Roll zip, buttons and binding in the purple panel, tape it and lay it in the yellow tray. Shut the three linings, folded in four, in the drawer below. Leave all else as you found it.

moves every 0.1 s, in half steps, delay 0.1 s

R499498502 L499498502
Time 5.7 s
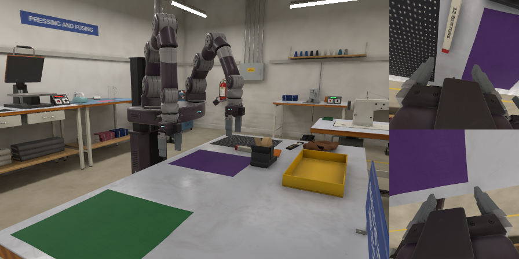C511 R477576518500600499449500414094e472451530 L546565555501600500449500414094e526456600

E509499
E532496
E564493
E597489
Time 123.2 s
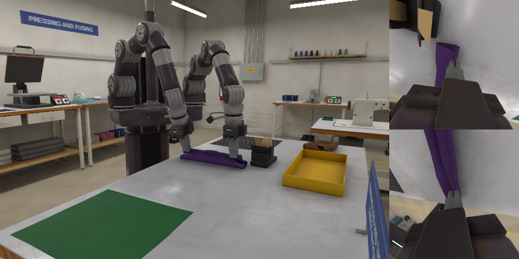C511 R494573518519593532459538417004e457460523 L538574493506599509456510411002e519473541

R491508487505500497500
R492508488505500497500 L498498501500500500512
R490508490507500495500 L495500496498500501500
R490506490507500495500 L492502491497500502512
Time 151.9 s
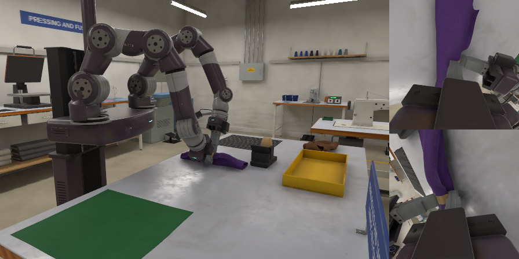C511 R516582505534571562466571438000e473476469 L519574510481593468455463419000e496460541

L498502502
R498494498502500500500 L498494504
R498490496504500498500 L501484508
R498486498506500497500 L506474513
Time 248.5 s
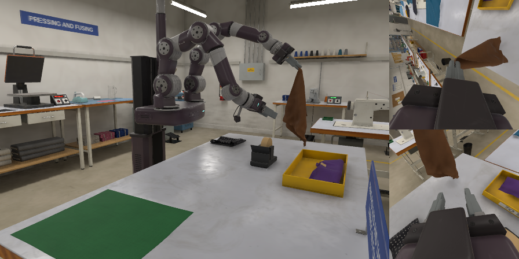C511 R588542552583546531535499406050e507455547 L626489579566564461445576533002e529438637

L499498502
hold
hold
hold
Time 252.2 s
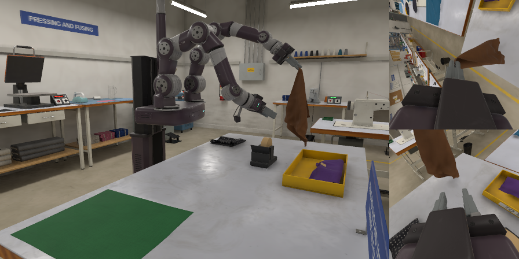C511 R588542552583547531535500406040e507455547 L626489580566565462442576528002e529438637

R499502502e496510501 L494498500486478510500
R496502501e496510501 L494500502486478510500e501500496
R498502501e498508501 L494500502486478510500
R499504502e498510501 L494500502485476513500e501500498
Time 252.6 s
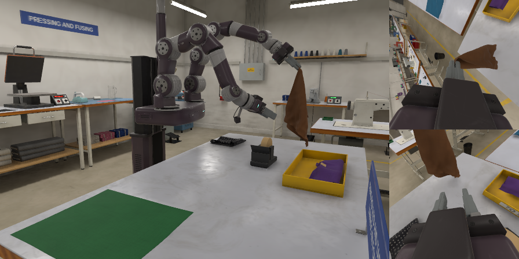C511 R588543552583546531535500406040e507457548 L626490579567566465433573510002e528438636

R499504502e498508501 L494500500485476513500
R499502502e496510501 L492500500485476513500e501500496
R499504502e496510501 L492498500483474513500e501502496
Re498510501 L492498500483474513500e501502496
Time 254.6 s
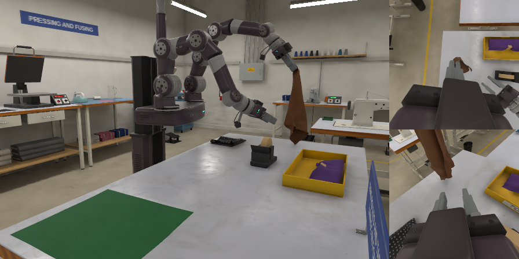C511 R588548553583547531535500406040e506463549 L620491579558579480444521420002e530440631

hold
hold
hold
hold
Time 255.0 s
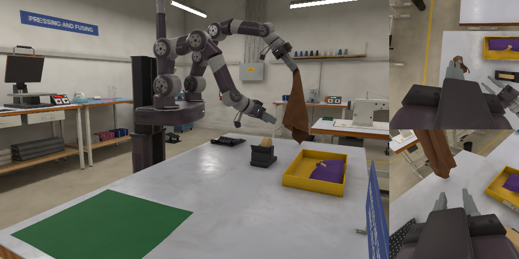C511 R588548553583546531535500406040e506463549 L620491579558579480444521420002e530439631

hold
hold
hold
hold
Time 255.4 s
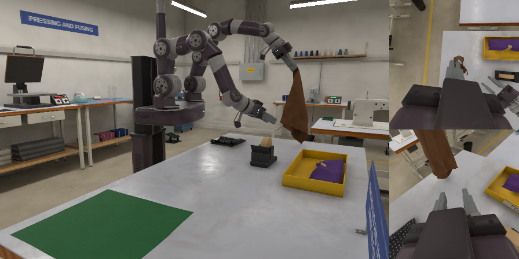C511 R588548553583546531535500406040e506463549 L620491579558579480444521420002e530439631

hold
hold
hold
hold
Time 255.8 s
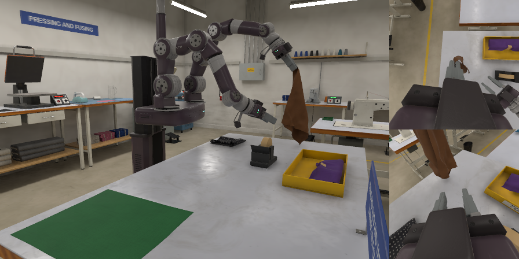C511 R588548553583546531535500406040e506463549 L620491579558579480444521420002e530439631

hold
hold
hold
hold
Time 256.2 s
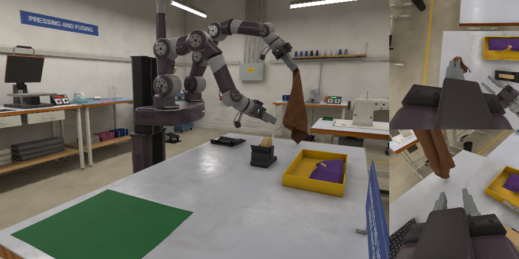C511 R588548553583546531535500406040e506463549 L620491579558579480444521420002e530439631

hold
hold
hold
hold
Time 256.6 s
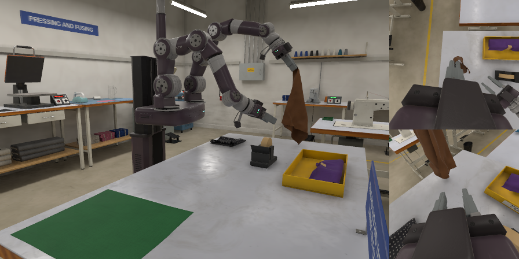C511 R588548553583546531535500406040e506463549 L620491579558579480444521420002e530439631

hold
hold
hold
hold
hold
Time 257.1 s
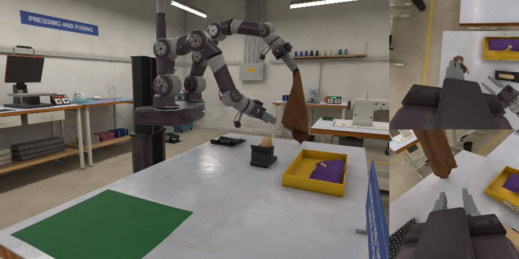C511 R588548553583546531535500406040e506463549 L620491579558579480444521420002e530439631

R509496523500506500500
R523496543500514500500
R527496552499518498500
R526496553499518498500
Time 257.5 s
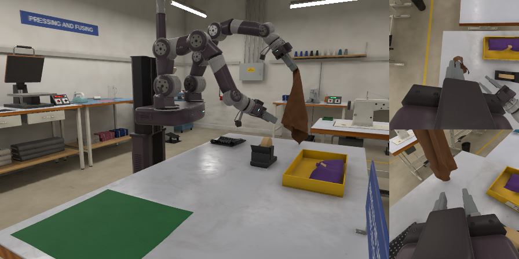C511 R591548557584546527531500405040e506463553 L620491578558579480444521420002e530440631

R527494551500516500500
R523496545500514500500
R512496528500510500500
hold
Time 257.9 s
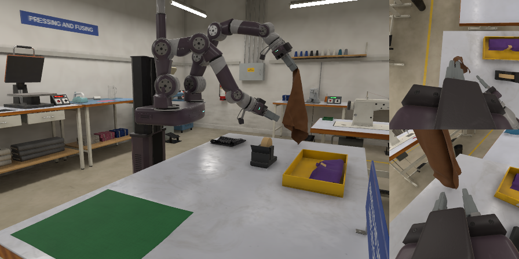C511 R597547568587546516519500402040e506465561 L620491579558579480444521420002e530440631

R499498502
hold
hold
hold
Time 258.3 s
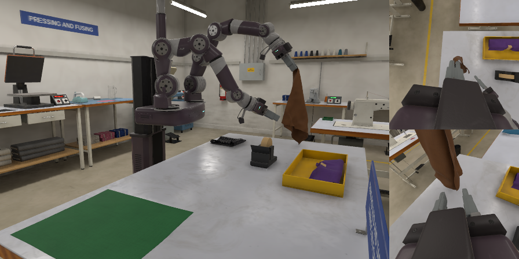C511 R598547570588546515517500401040e506465562 L620491579558579480444521420002e530440631

hold
hold
hold
R518502499
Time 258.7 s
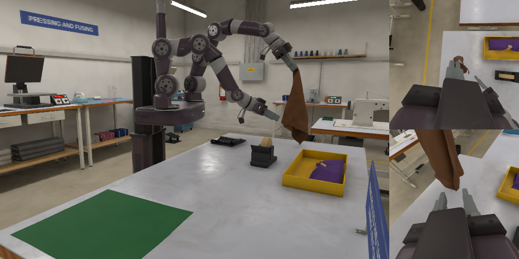C511 R598547570588546515517500401040e506465562 L620491579558579480444521420002e530440631

R539506497
R545508498
R543506496
R524502497
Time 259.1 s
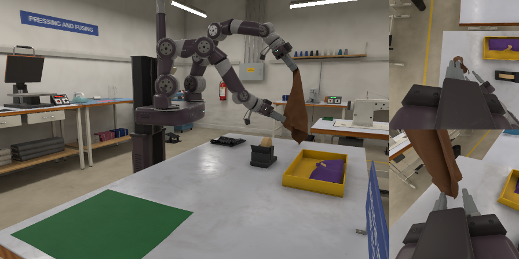C511 R606549569587546515517500401040e511468562 L620491579558579480444521420002e530440631

hold
hold
R496498501500500500460
hold
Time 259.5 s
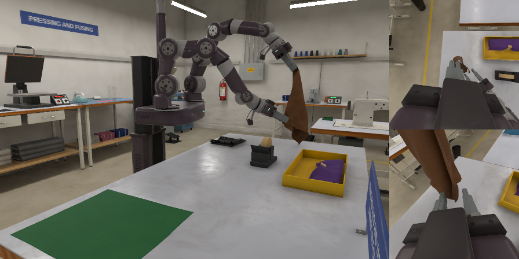C511 R608549569588546515517500401040e513469562 L620491579558579480444521420002e530439631

hold
hold
hold
hold
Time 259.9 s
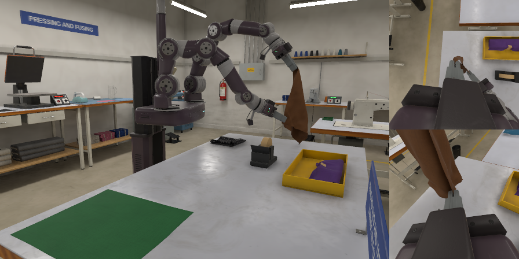C511 R608549569587546515517500401002e513469562 L620491579558579480444521420002e530439631

hold
hold
hold
hold
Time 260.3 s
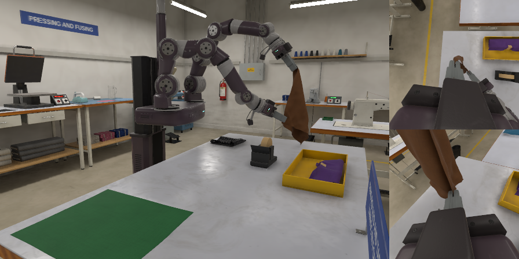C511 R608549569587546515517500401002e513469562 L620491579558579480444521420002e530439631

hold
hold
hold
hold
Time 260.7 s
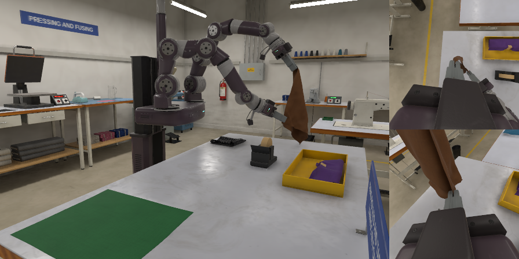C511 R608549569587546515517500401002e513469562 L620491579558579480444521420002e530439631

hold
hold
hold
hold
hold
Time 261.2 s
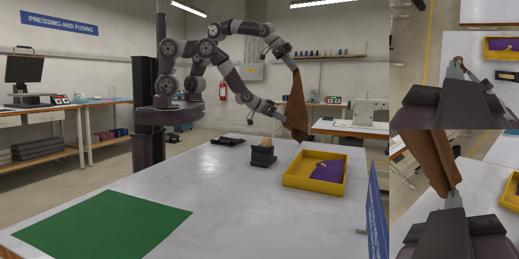C511 R608549569587546515517500401002e513469562 L620491579558579480444521420002e530439631

hold
hold
R488490495492496502500e480496497 L490500507501508498500e502498499
R475480486483490507500e467484495 L481504514505514496500
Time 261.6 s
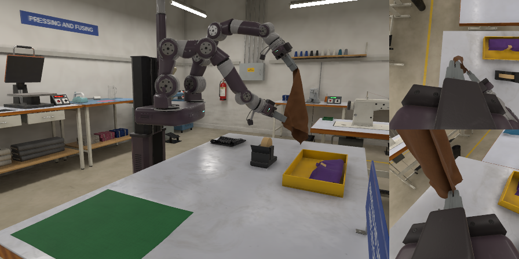C511 R608549569587547515517499402002e513469562 L620491579558579480443521421002e530439631

R468476484482488509500e471472492 L474504518505516496500
R468476484482488509500e473470493 L476504517506518498500
R470478482480488510500 L478508517508518498500
R470478482478488510500 L478508517508518498500
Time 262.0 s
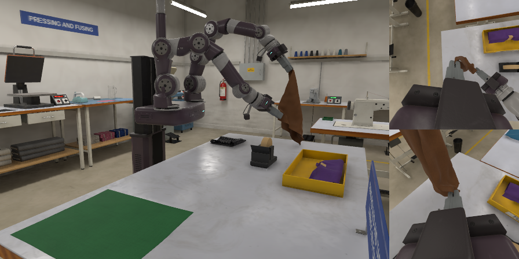C511 R601544565583554515526487404002e506464561 L616492582557579476434526430002e526437635

R469476480478488510500 L476506517508520498500
R468472482478486510500 L476506519507520496500
R466470483479486512500 L474508520507520496500e478502519
R465468481477486513500 L473508520508522498500
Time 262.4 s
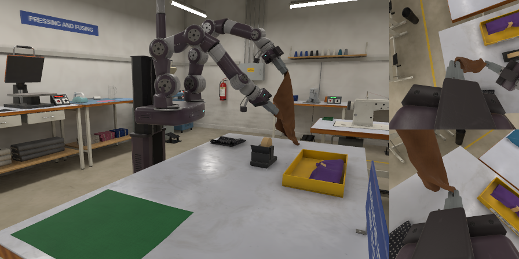C511 R595539560577563514537474411002e501456560 L611495586555578472425532442002e522435639

R466466483475484513500 L473508520508522498500
R466464485475484513500 L473506520508522498500
R467464487477484513500 L473508520508524498500
R469462486476484511500 L473508520509524495500
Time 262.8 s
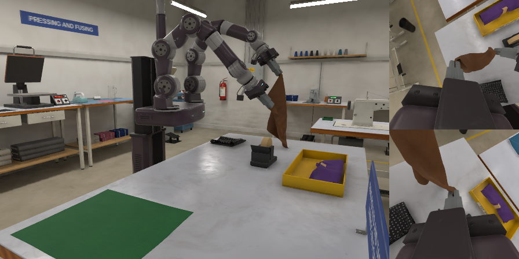C511 R587531556569572509550463422002e497445559 L605497590552579468417537457002e517434643

R470462488476486511500 L473508520509522495500
R471464492477486513500 L474508518508520498500
R473468493480486512500e485468504 L476506517506518498500
R477470492482488509500 L478506517506518498500
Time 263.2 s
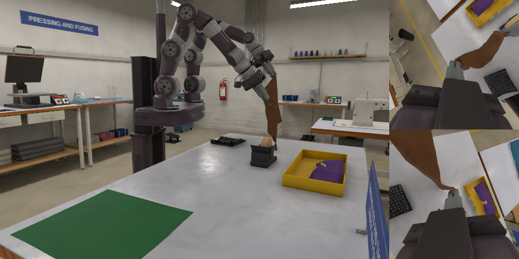C511 R581523554562578504561455435002e494434560 L600499595548580464413541474002e513433646

R477466492480488510500 L476506517508518498500
R474466491478488510500 L474506518507518496500
R474462489476488511500 L474506518507520496500
R474462489478488510500e483498505 L474506520507520496500e488490508
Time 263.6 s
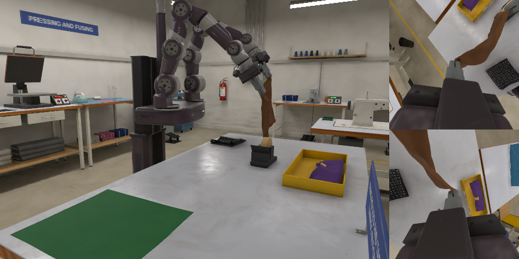C511 R577516552557582497570450448002e487431561 L595500598545580462411544488002e510432649

R476464490478488510500e471496506 L476506519508520498500
R476464490480488510500 L478508517508518498500
R476464490480488510500 L478508517507518496500e487496506
R477464492480488510500 L478506517506518498500e489492505
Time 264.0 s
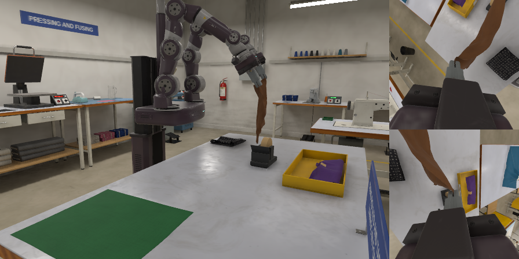C511 R572508550551585489577449463002e481430563 L591502602542582460412547503002e506431651

R481470493484490509500e490496503 L481504514506516498500e493494504
R488484495491494505500e488506501 L490504507
Le496500501
hold
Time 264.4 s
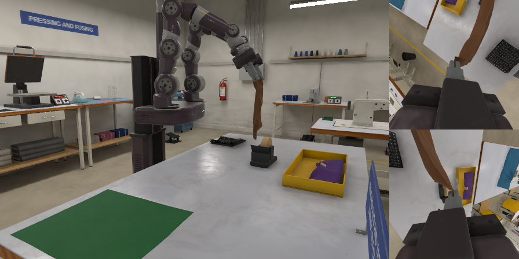C511 R568503549548586483582450472002e477429563 L587504605539582459413547513002e504430652

hold
L498498501
hold
hold
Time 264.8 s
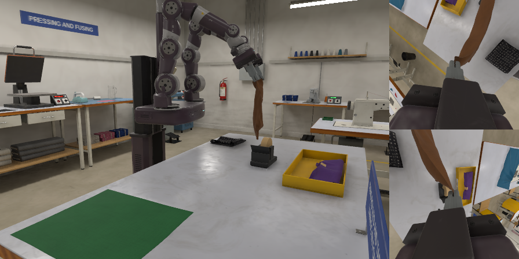C511 R569503549547586483582450472002e477428563 L588503605539582459413547513002e504430652

hold
hold
B499498499
B498490496
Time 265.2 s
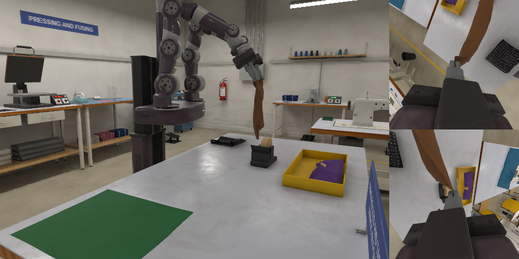C511 R569503549547586483582450472002e477428563 L588503605539582459413547513002e504430652

B495479492
B492469488
B489460485
B487451482
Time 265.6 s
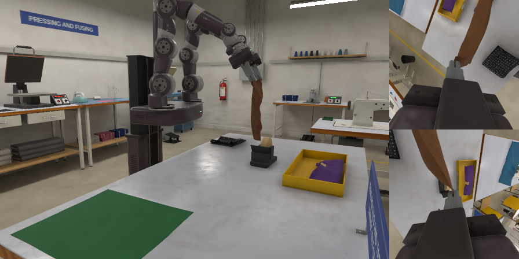C511 R561503537547586482581450470002e471428556 L582503593537582458413547515002e501430644

B486445479
R498498501 B485440477
B483438476
B483436475
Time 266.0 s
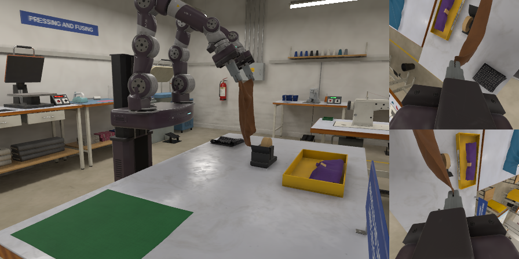C511 R541503510546586479579450465002e454428536 L566503564535582455414547521002e489430622

B483438475
B484440477
B485445479
B487452481
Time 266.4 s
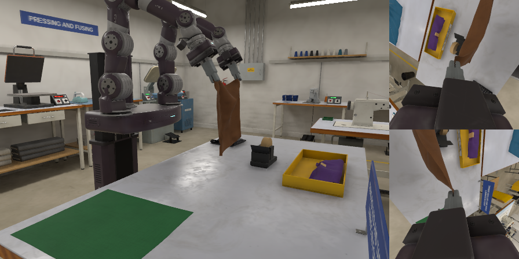C511 R517503482544586476576450459002e432428514 L545503534532583453416547527002e473430597

B489459484
B492468488
B495478492
B497489495
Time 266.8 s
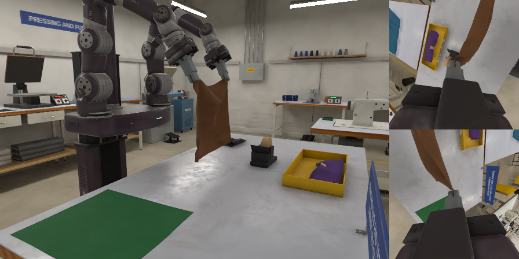C511 R501503466543586474574449456002e416428501 L532503516530582452418548531002e462430581

hold
hold
hold
hold
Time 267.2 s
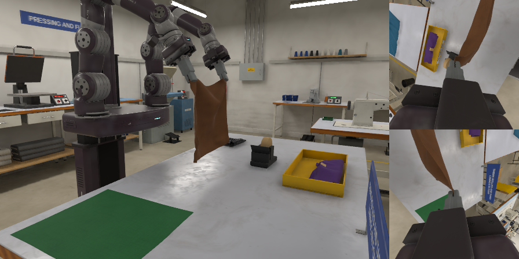C511 R501503465543586473574450456002e414428499 L531503516529582451418547531002e460430579

hold
hold
hold
hold
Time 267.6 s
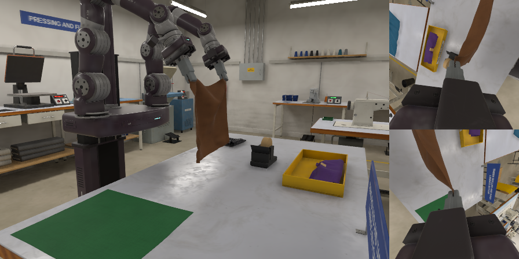C511 R500503464543586473574450455002e414428499 L531503515529582452418547531002e460430579

hold
hold
hold
hold
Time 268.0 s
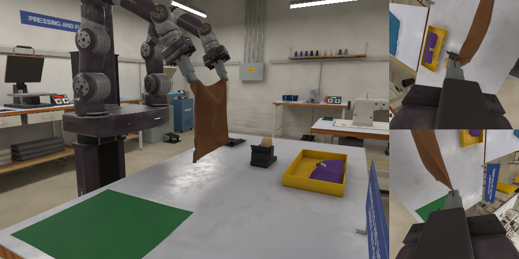C511 R500503465543586473574450456002e414428499 L531503515529582451418547531002e460430579

hold
hold
hold
hold
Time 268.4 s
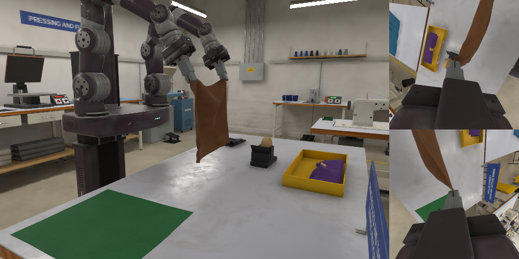C511 R500503465543586473574450456002e414428499 L531503515529582451418547531002e460430579

hold
hold
hold
hold
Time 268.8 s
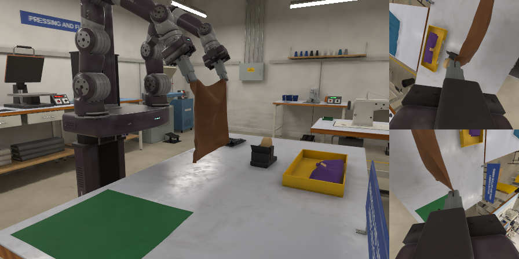C511 R500503465543586473574450456002e414428499 L531503515529582451418547531002e460430579

hold
hold
hold
hold
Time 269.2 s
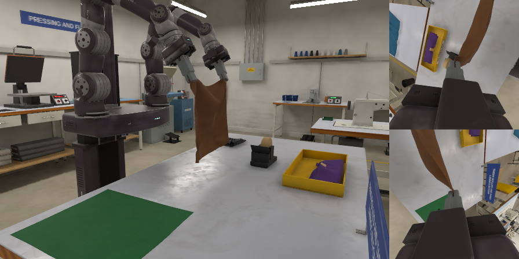C511 R500503465543586473574450455002e414428499 L531503515529582451418547531002e460430579

R503528494504500503500 L506528499504502503500
R509556486506500506500 L515558499506504503500
R510566485507500508500 L520568498509504504500
R503562489507500508500 L513562502509502504500
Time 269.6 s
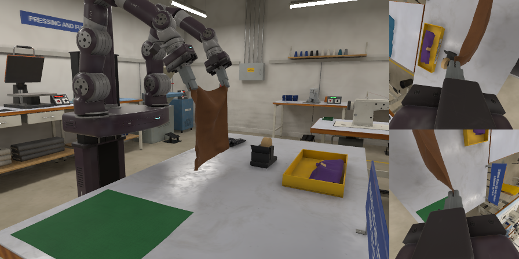C511 R502511463540588476576453454002e419429497 L533511515527585454417545534002e464431576

R488556502505500509500 L491556512510504506500
R470550516506500511500 L472550520511504508500
R455550526507500512500 L455550526512504509500
R446552531510500515500 L448554530511504512500e506500494
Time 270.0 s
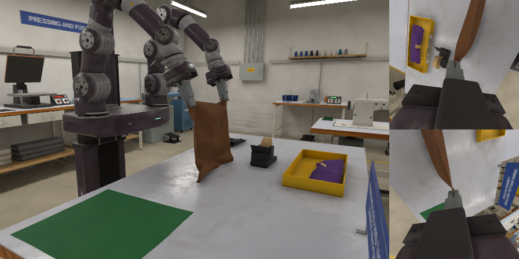C511 R498524464533592480579461452002e426431494 L531524517521589460416537540002e470433572

R444556535511500517500 L445556532513504516500e510500493
R442558536510500519500 L442558536516506517500e511504492
R442560536511500521500 L440560537516506517500e512508489
R439558535513500520500 L440560537517506518500e517510486
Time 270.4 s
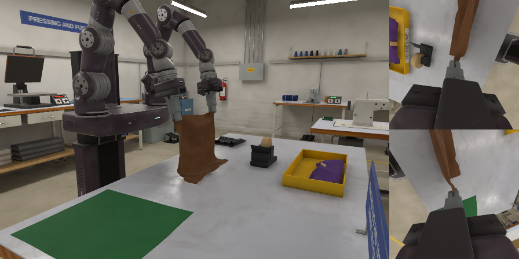C511 R486537471521597487583476450002e428431494 L518537525509595469414524546002e472433571

R439556535513500520500e521516493 L442558536517506518500e522510481
R443554533513500520500e526518493 L444554535516504517500e524510480
R451548531512500518500e527516492 L448548530515504515500
R456542528511500517500e529514491 L455542526515504515500
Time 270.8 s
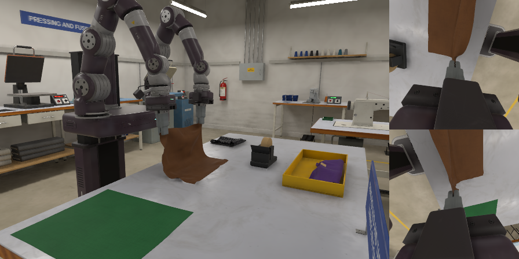C511 R474550479506600497585493448002e433434492 L506550532496598480414507551002e476435568

R462532523508500514500e526512493 L464532522512502514500
R473522517507500512500e519510494 L473522517508502511500
R482512510 L483512511
hold
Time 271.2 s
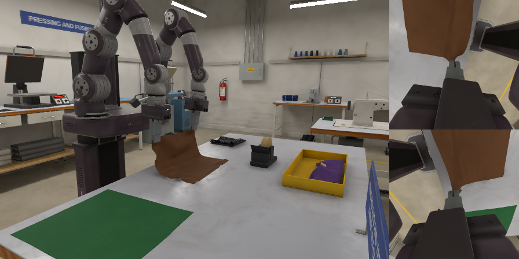C511 R467556483496600502585505448002e439437491 L499557537487598488415495553002e480438564

R498498501
hold
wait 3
R500498500
hold
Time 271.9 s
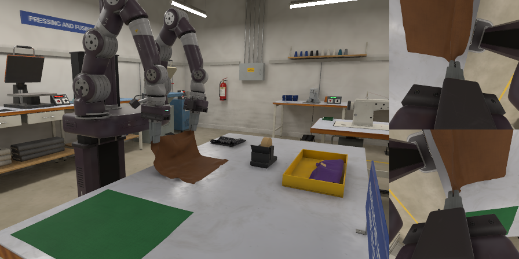C511 R467557483496600502585505448002e439437491 L499557537487598488415495553002e480438564

hold
hold
R504502495501500502500 L504502498501500502500
R511506492503500505500 L512506493503500505500
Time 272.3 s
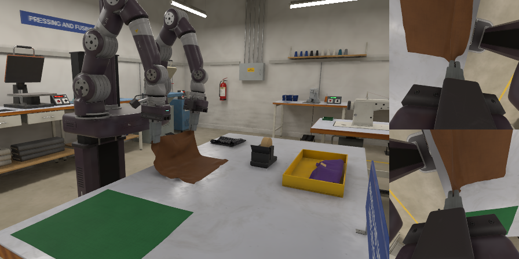C511 R467557483496600502585505448002e439437491 L499557537487598488415495553002e480438564

R525510484504500507500 L525510484506502506500
R538512477506500506500 L536514478507502505500
R547520470506500506500 L547520473507502505500
R553526467504500507500 L552526470507502505500
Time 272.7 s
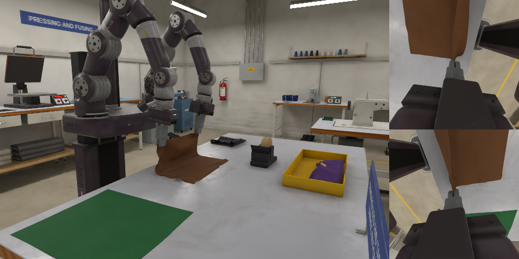C511 R474559479491599506585511449002e446441487 L506560533482598493416489553002e486442559

R556534465504500507500 L554534469506500503500
R559542466503500505500 L554540469508500502500
R555548468503500505500 L553546467509500504500
R551548468504500507500 L549548469506502503500
